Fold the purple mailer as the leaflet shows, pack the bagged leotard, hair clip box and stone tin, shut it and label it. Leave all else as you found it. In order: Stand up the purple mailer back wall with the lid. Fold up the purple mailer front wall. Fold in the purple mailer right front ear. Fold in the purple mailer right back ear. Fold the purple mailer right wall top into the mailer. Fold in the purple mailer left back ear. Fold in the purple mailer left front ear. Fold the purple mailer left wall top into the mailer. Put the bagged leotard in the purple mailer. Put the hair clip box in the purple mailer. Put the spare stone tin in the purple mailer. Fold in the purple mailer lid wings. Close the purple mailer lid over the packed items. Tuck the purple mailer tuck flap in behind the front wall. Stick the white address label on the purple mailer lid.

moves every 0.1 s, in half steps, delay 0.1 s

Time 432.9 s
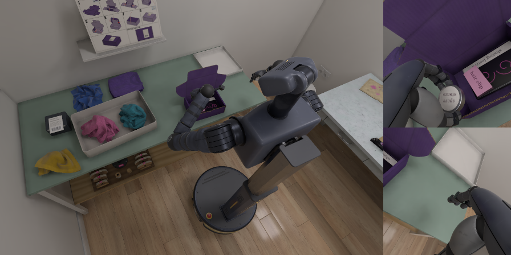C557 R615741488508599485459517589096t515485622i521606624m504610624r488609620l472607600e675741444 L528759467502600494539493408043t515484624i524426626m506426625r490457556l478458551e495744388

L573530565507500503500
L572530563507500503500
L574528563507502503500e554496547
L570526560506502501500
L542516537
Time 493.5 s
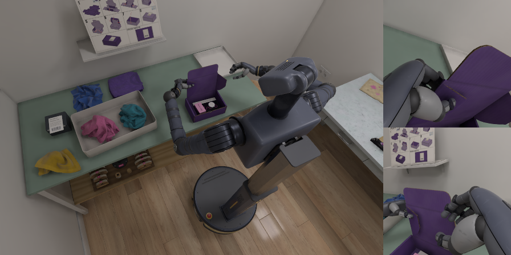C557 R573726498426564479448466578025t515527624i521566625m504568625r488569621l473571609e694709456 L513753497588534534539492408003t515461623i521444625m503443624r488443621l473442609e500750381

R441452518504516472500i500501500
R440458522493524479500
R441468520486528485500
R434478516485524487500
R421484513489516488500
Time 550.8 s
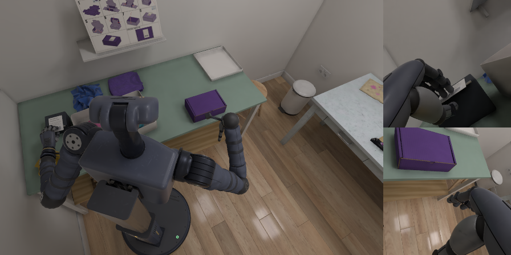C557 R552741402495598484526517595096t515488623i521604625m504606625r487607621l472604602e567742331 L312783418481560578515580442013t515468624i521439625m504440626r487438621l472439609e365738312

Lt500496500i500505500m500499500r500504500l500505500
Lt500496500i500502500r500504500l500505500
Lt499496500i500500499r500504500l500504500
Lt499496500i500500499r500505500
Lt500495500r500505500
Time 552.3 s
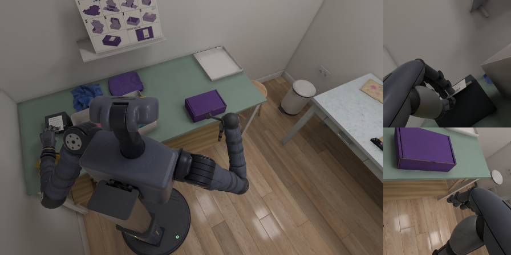C557 R552741402495598484526517595096t515488623i521604625m504606625r487607621l472604602e567742331 L312783418481560578514580442002t515459623i521443625m504441625r487444622l472445609e365738312

L500492500t501490497i500506498r501503499
L502480500t501490497i500507498
L501468496504500501500t501491496i500508497m500503498
L502458491511500504500t502490496i500509497m500504499r500503499
L505444488515500505500t502490496i499509497m500504499
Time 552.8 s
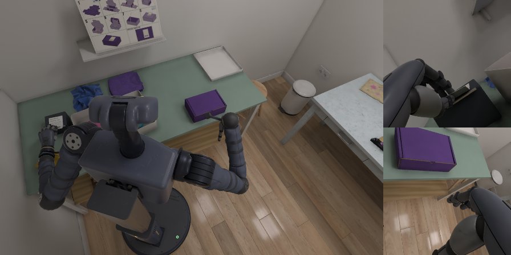C557 R552741403495598483526517595096t515488623i521604625m504606625r487607621l472604602e567742331 L312776417480557580514582445000t515455622i521444624m504443624r488447621l472445609e366736309

L506430490519500504500
L505420488524500505500l500501500
L505418488524500507500i500508497
L504448491
L501480496504500501500
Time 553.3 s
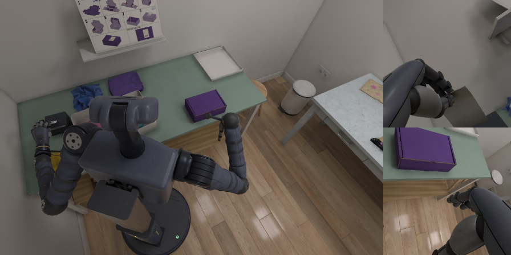C557 R552741402495598484526517595096t515488623i521604625m504606625r487607621l472604602e567742331 L313757415478542588510591460000t515455622i521445625m504443625r488448621l472445609e370735304

L500498500502500500500
hold
L503500505
L530486530502504500500
L558472556502508500500
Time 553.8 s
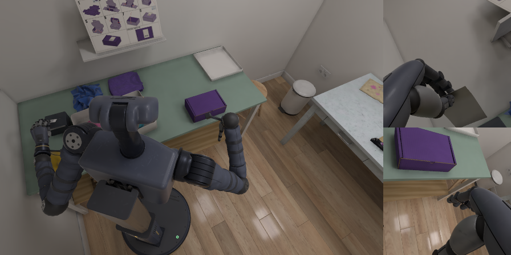C557 R552741402495598484526517595096t515488623i521604625m504606625r487607621l472604602e567742331 L316756417479540589510591461000t515455622i521445625m504443625r488448621l472445609e371736305

L572466569502510501500
L574466571502510501500
L580474568502510500500
L583484563502510500500
L586492558502510500500t501491497m501504498
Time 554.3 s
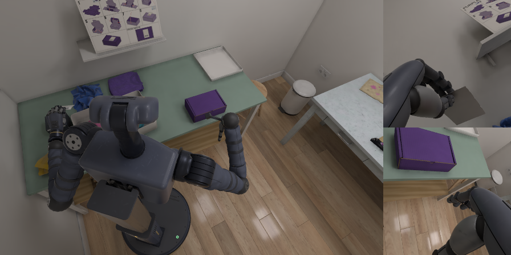C557 R552741402495598484526517595096t515488623i521604625m504606625r487607621l472604602e567742331 L337748436487539591506592462000t515455622i521445625m504443625r488448621l472445609e372742311

L589496557502510500500
L591500557502510500500
L591500555502510500500
L592500550502510500500
L595500545502510500500
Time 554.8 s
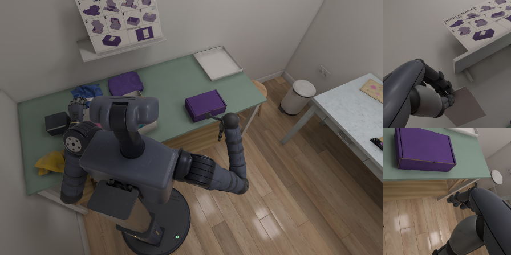C557 R552741402495598484526517595096t515488623i521604625m504606625r487607621l472604602e567742331 L362748451495537593503593463000t515455623i521445625m505443625r488448621l472445609e379750320

L599500536502512500500
L601500530502512500500
L603500525502510500500
L603498527502510500500
L603500527502512500500
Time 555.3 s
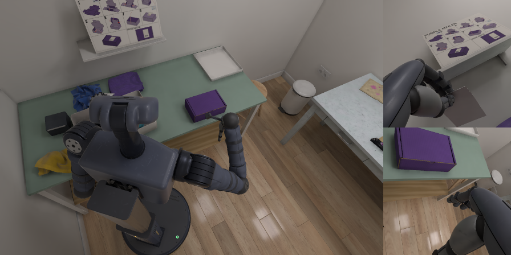C557 R552741402495598484526517595096t515488623i521604625m504606625r487607621l472604602e567742331 L390748460504535594500594465000t515455623i521445625m505443625r488448621l472445609e389756328

L603502525502512500500
L602502513502512500500
L605500500502512500500
L605498494504512501500t502491497i499509497m500505498
L605498492504512499500
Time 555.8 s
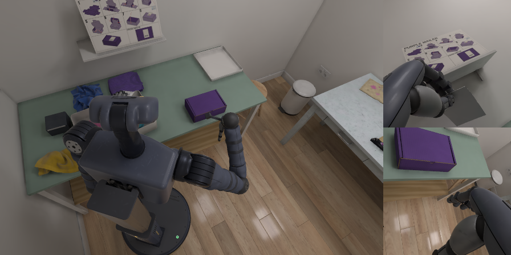C557 R552741402495598484526517595096t515488623i521604625m504606625r487607621l472604602e567742331 L419748463514533593496594467000t515455623i521445625m505443625r488448621l472445609e401759332

L605500492502512500500e531502503
L604502490502510500500e522500505
L603502484502510500500t502489496i499509496m500505497l500501500e519500504
L601502476502512500500e518500500
L601500468502514500500e516500496
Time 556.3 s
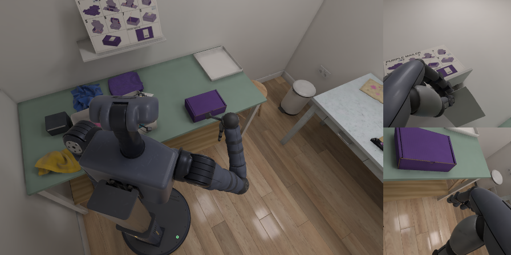C557 R552741402495598483526517595096t515488623i521604625m504606625r487607621l472604602e567742331 L450748458524530592493595470000t515455623i520445625m504444624r488448621l472446609e409759332

L600500464502512500500e511498495
L598500461502512501500e510498498
L595500457502512501500e506498499
L591502450502514500500e500500498
L587500442504514499500e496500499
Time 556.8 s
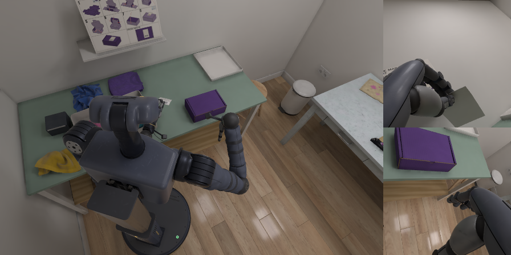C557 R552741402495598483526517595096t515488623i521604625m504606625r487607621l472604602e567742331 L475748447533529590490596473000t515455623i520445625m504444624r488448621l472446609e412759331

L586500439504512499500e494502501
L581500442502512500500e496502507
L549500466e496502507
L516500490e497502505
L500500500e497502503
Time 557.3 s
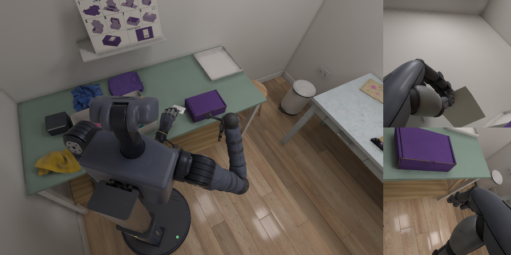C557 R552741402495598484526517595096t515488623i521604625m504606625r487607621l472604602e567742331 L491748436540527588488596475000t515455623i520445625m504444624r488448621l472446609e412759332

Le498500500
hold
hold
hold
B500500495
B500500487
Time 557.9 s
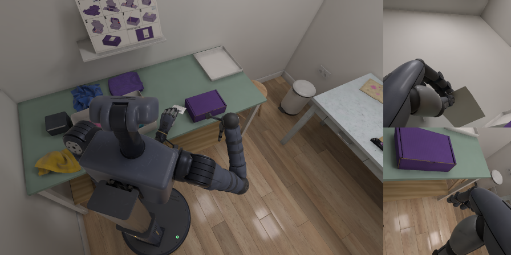C557 R552741402495598484526517595096t515488623i521604625m504606625r487607621l472604602e567742330 L491748436540527587488596475000t515455623i520445625m504444624r488448621l472446609e412759332

B500500476
R501500498 B500500466
B500500457
R501500498 L502500500t502490496i500510496m500505498 B500500450
B500500443
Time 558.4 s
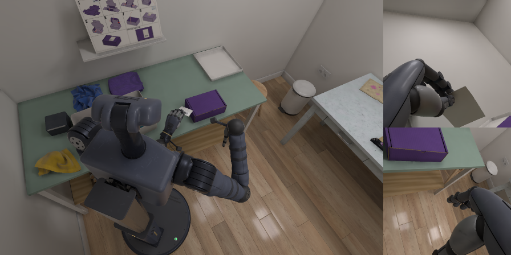C557 R562741388492598484539517590096t515488623i521604625m504606625r487607621l472604602e568742315 L506748430552527581485596477000t515455623i520445625m504444624r488448621l472446609e413759338

B500500436
L501500498500502500500 B500500430
B500500426
B500500422
R500500498 B500500420
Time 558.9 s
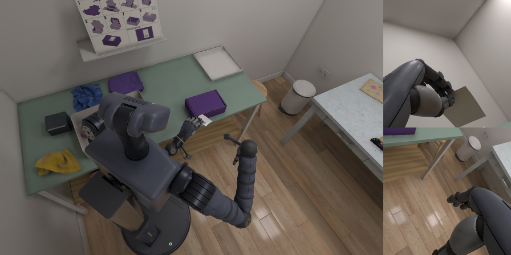C557 R575741361489598487559517579096t515488623i521604625m504606625r487607621l472604602e562742286 L531748415570527566480596482000t515455623i521445625m504444624r488448621l472446609e419759349

B500500419
B500500419
R500498500 B500500420
B500500423
B500500426
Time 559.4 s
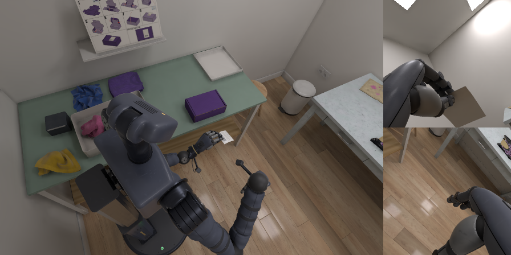C557 R582741323485598491580517557096t515488623i521604625m504606625r487607621l472604602e547742255 L555748388587527542475596488000t515455623i521445625m504444624r488448621l472446609e429759359

B500500431
B500500437
B500500445
R499500502 L499500502 B500500452
B500500460
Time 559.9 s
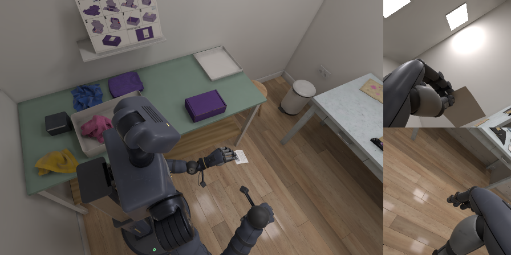C557 R579741293484598494591517537096t515488623i521604625m504606625r487607621l472604602e529742237 L568748362594527520473596495000t515455623i521445625m504444624r488448621l472446609e438759364

R500500502 Lt501491497 B500500469
R500500502 B500500478
B500500488
R501500504 L499500504 B501500496
B506500501
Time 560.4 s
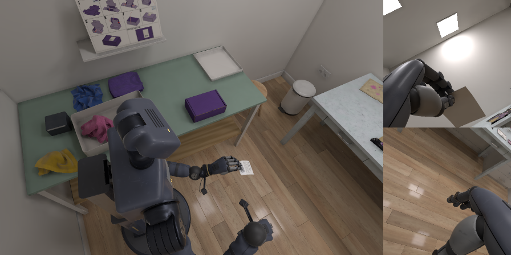C557 R576741283483599496594517528096t515488623i521604625m504606625r487607621l472604602e523742232 L572748352596527512473596497000t515456623i521445625m504444624r488448621l472446609e441759365

L500500502 B514500501
L504500501500498500500 B522500501
R506502501 B529500500
B536500500
B542500500
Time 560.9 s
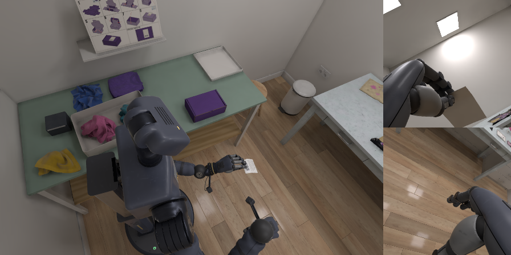C557 R586741286483599496594517528096t515488623i521604625m504606625r487607621l472604602e536742236 L582748356595527513473596497000t515456623i521445625m504444624r488448621l472446609e454759368

B548500500
B554500500
B559500500
B563500500
B566500500
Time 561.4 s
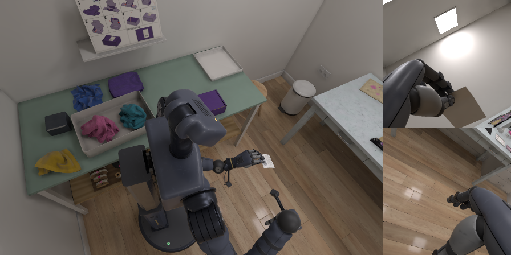C557 R617741296483599496594517528096t515488623i521604625m504606625r487607621l472604602e565742244 L612748365595527513473596497000t515456623i521445625m504444624r488448621l472446609e482759377

B569500500
B571500500
B572500500
B571500500
B571500500
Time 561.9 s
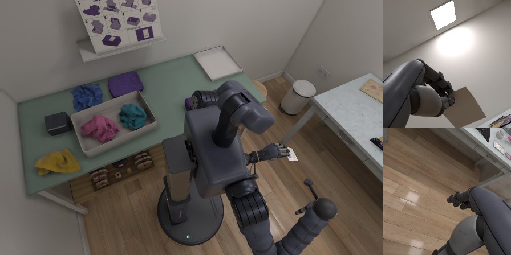C557 R650741306483598496594517528096t515488623i521604625m504606625r487607621l472604602e601742256 L646748376595527513473596497000t515456623i521445625m504444624r488448621l472446609e519759388

B570500500
B567500500
B564500500
B560500500
B556500500
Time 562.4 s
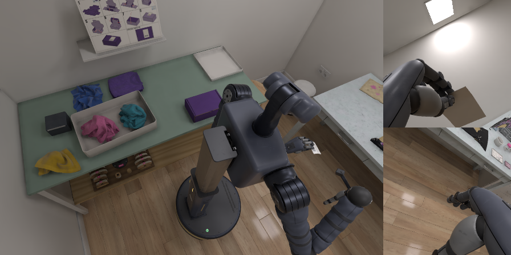C557 R688741318483598496594517528096t515488623i521604625m504606625r487607621l472604602e636742266 L684748387595527513473596497000t515456623i521445625m504444624r488448621l472446609e553759399

B551500500
B545500500
B538500500
B531500500
B524500500
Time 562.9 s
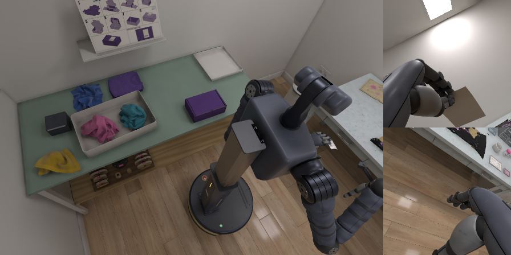C557 R709741324483598496594518528096t515488623i521604625m504606625r487607621l472604602e658742273 L705748394595527513473596497000t515456623i521445625m504444624r488448621l472446609e575759406

B517500500
B509500500
B503500501
B500500505
B500500512
